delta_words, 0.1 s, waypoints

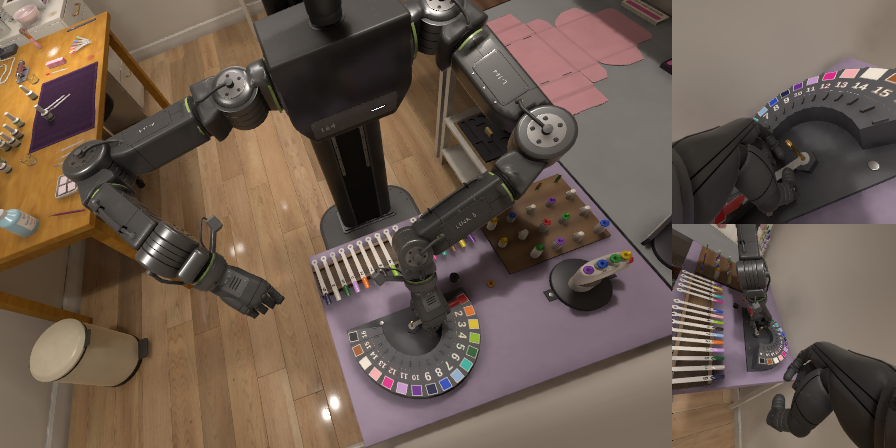R -257 595 190, 0 100 0, 91 0 -41, 10, tips 15 23 91, 15 56 91, 5 37 62, -8 34 55, -18 32 50. L 28 787 174, -14 99 -5, -45 -2 89, 6, tips 15 -26 90, 15 -53 92, 6 -36 62, -8 -34 55, -18 -33 49. Base. Camera 809, -18 86 48, 98 20 0

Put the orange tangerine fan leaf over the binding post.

R away 1 tipaway 0 open 1t500500500i500500500m499500500r500500500l500500500 L left 5 up 42 away 5 tipaway 0 close 1t500500500i500500500m500500500r500501501l500500499 B500500500
